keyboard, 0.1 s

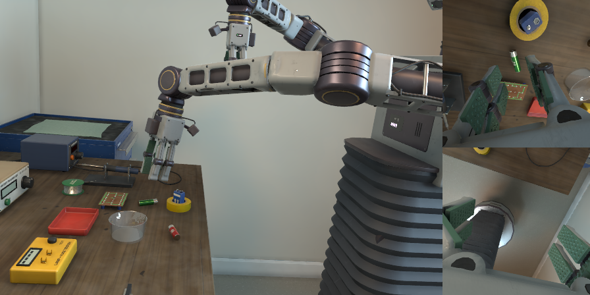R 41 50 1083, 0 100 0, -8 0 100, 112. L -142 295 905, -17 98 -10, 55 1 -84, 39. Camera 389, 2 23 97, 100 -10 0

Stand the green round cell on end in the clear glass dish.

L> a2 f3 e1 j1 x1
